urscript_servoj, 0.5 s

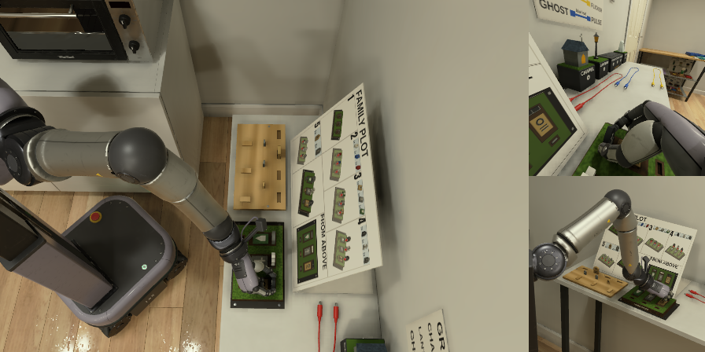R joints 147 49 -47 109 45 42 41, 242 -627 43, 43 -49 -76, -76 -65 -1, 12, tips 13 21 104, 13 55 105, 5 38 53, -9 35 48. Torso joints 761. Base. Camera 65 -764 1065, 32 30 -90, 68 -74 0
servoj([2.5706, 0.8484, -0.8181, 1.9048, 0.7836, 0.7408, 0.7077])
rq_move(215)
set_thumb([0.013, 0.021, 0.104])
set_index([0.013, 0.055, 0.105])
set_middle([0.005, 0.038, 0.053])
set_ring([-0.009, 0.035, 0.048])
set_torso([0.761])
set_base([0.000, 0.000, 0.0000])

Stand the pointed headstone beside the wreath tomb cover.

servoj([2.5792, 0.8579, -0.8205, 1.9128, 0.7534, 0.7634, 0.7382])
rq_move(202)
set_thumb([0.013, 0.018, 0.104])
set_index([0.013, 0.058, 0.106])
set_base([0.000, 0.000, 0.0003])
